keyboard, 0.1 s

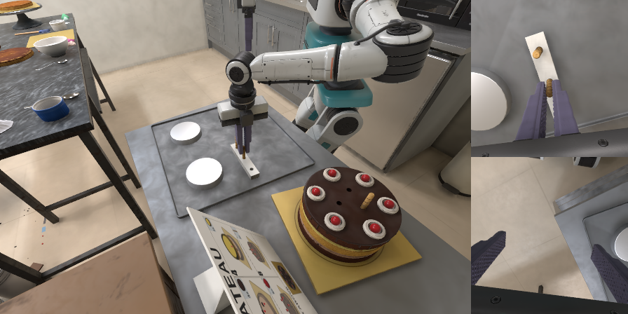R 43 327 1000, 0 100 0, -8 0 -100, 128. L 4 482 510, 0 100 0, 97 0 26, 10. Base. Camera 545, -3 71 70, 100 5 0

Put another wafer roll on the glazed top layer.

L> r9 x1
